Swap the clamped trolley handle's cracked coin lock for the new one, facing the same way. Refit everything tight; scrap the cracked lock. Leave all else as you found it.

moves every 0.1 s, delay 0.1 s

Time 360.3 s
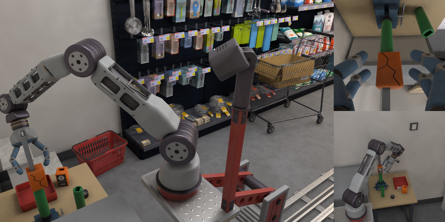C527 R377661451532582452583500556071t518456647i518543647m482544647r482457646e436560468

R515500477t500505500i500495500m500495500r500505500
R511501485t500508500i500492500m500491500r500509500
R506500493t500510500i500489500m500489500r500511500
Rt500511500i500488500m500488500r500512500
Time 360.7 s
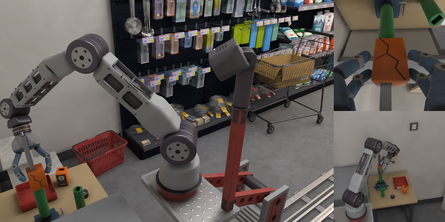C527 R383661443532582452583500556059t518463647i518538647m482538647r482462647e440556463

Ri500492500m500492500r500507500
Rt500508498i500487497m500487497r500513497
Rt500522493i500468489m500468489r500531489
Rt500534485i500452476m500452477r500547477
R499499500
R500491500i500453477m500453477
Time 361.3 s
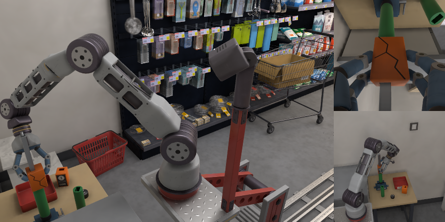C527 R383661443532582452583500556047t519469646i518532646m482532646r482469646e440555463

R500482500
R500470500
R500461500
R500451500
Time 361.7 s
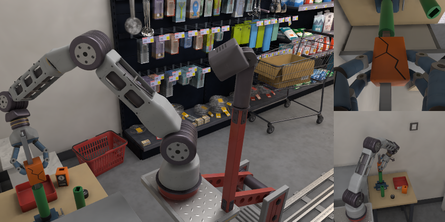C527 R383651442532582452583500556047t519470646i518532646m482532646r482469646e443553462

R500444500
R500440500
R500439500
R500442500
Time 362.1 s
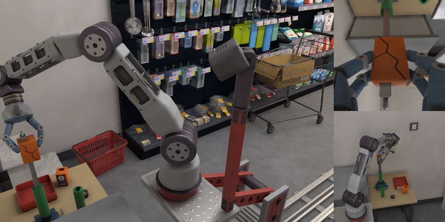C527 R383627442532582452583500556047t519470646i518532646m482532646r482469646e451546461

R500446500
R500455500
R500465501
R501476503500498500500
